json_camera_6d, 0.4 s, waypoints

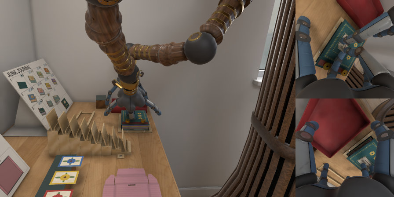R -111 25 1119, -8 91 40, 11 41 -91, 195, tips 0 -109 179, 109 0 178, 0 110 178, -109 0 178. L -73 74 989, 0 61 80, -2 -80 61, 0, tips 0 8 178, 128 0 171, 0 -9 178, -128 0 171. Base. Camera 434, 6 -95 -30
{"right": {"position": [-0.111, 0.025, 1.119], "rotation": [0.991, 0.025, 0.134, 0.113, 0.406, -0.907], "gripper": 0.195, "thumb": [0.000, -0.109, 0.179], "index": [0.109, 0.000, 0.178], "middle": [0.000, 0.110, 0.178], "ring": [-0.109, 0.000, 0.178]}, "left": {"position": [-0.073, 0.074, 0.989], "rotation": [-1.000, 0.010, -0.013, -0.016, -0.796, 0.606], "gripper": 0.000, "thumb": [0.000, 0.008, 0.178], "index": [0.128, 0.000, 0.171], "middle": [0.000, -0.009, 0.178], "ring": [-0.128, 0.000, 0.171]}, "base": [0.000, 0.000, 0.000]}

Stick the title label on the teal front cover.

{"right": {"position": [-0.111, 0.028, 1.121], "rotation": [0.991, 0.023, 0.135, 0.111, 0.440, -0.891], "gripper": 0.195, "thumb": [0.000, -0.109, 0.179], "index": [0.109, 0.000, 0.179], "middle": [0.000, 0.108, 0.179], "ring": [-0.109, 0.000, 0.178]}, "left": {"position": [-0.073, 0.067, 0.995], "rotation": [-1.000, 0.010, -0.013, -0.016, -0.796, 0.606], "gripper": 0.001, "thumb": [0.000, 0.010, 0.178], "index": [0.128, 0.000, 0.171], "middle": [0.001, -0.012, 0.179], "ring": [-0.128, 0.000, 0.170]}, "base": [0.000, 0.000, 0.000]}
